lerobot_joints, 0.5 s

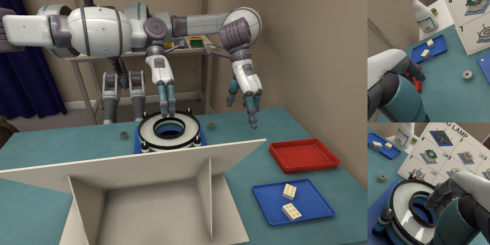R joints 138 -3 -93 107 -122 95 -74, 589 310 107, 14 1 -99, 99 7 14, 71, tips 21 12 153, 34 104 155, 9 104 154. L joints 89 94 -47 117 69 -68 47, 636 559 95, 0 0 -100, -95 -32 0, 83, tips 21 13 152, 22 -128 153, 9 -55 93. Torso joints 307. Base. Camera 1206 333 482, -81 5 -59, 7 100 -2
{"right_j1.pos": 138.1, "right_j2.pos": -3.4, "right_j3.pos": -93.2, "right_j4.pos": 107.0, "right_j5.pos": -121.8, "right_j6.pos": 95.2, "right_j7.pos": -74.1, "right_grip.pos": 60, "right_thumb_x.pos": 20.9, "right_thumb_y.pos": 12.1, "right_thumb_z.pos": 153.1, "right_index_x.pos": 33.6, "right_index_y.pos": 104.1, "right_index_z.pos": 154.7, "right_middle_x.pos": 9.4, "right_middle_y.pos": 103.6, "right_middle_z.pos": 154.0, "left_j1.pos": 88.5, "left_j2.pos": 93.7, "left_j3.pos": -47.2, "left_j4.pos": 117.0, "left_j5.pos": 68.8, "left_j6.pos": -68.2, "left_j7.pos": 47.3, "left_grip.pos": 70, "left_thumb_x.pos": 21.1, "left_thumb_y.pos": 12.6, "left_thumb_z.pos": 152.1, "left_index_x.pos": 21.8, "left_index_y.pos": -127.5, "left_index_z.pos": 153.5, "left_middle_x.pos": 8.8, "left_middle_y.pos": -54.5, "left_middle_z.pos": 93.0, "t1.pos": 306.8, "forward.pos": 0.0, "left.pos": 0.0, "turn_left.pos": 0.0}

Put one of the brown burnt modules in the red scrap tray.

{"right_j1.pos": 131.8, "right_j2.pos": -3.7, "right_j3.pos": -95.1, "right_j4.pos": 107.5, "right_j5.pos": -128.1, "right_j6.pos": 96.3, "right_j7.pos": -73.3, "right_grip.pos": 60, "right_thumb_x.pos": 21.0, "right_thumb_y.pos": 11.9, "right_thumb_z.pos": 153.1, "right_index_x.pos": 33.6, "right_index_y.pos": 104.3, "right_index_z.pos": 154.7, "right_middle_x.pos": 9.3, "right_middle_y.pos": 103.9, "right_middle_z.pos": 154.0, "left_j1.pos": 88.5, "left_j2.pos": 93.9, "left_j3.pos": -47.3, "left_j4.pos": 117.1, "left_j5.pos": 68.8, "left_j6.pos": -68.0, "left_j7.pos": 47.3, "left_grip.pos": 46, "left_thumb_x.pos": 21.3, "left_thumb_y.pos": -10.0, "left_thumb_z.pos": 153.1, "left_index_x.pos": 21.1, "left_index_y.pos": -111.9, "left_index_z.pos": 154.3, "left_middle_x.pos": 8.9, "left_middle_y.pos": -54.4, "left_middle_z.pos": 92.5, "t1.pos": 307.7, "forward.pos": 0.1, "left.pos": 0.0, "turn_left.pos": 0.0}
